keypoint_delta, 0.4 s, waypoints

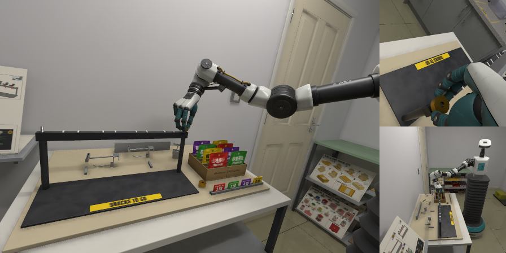R 7 167 661, 1 100 0, -54 1 -84, 20, tips 15 30 124, 24 65 125, 5 66 124, -10 40 57, -21 40 52. Base. Camera 1230, 3 24 97, 99 -14 0

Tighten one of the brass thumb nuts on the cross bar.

R500498499496500485502500516t502521493i497489497m500491497r500502499l500501499 B500500500
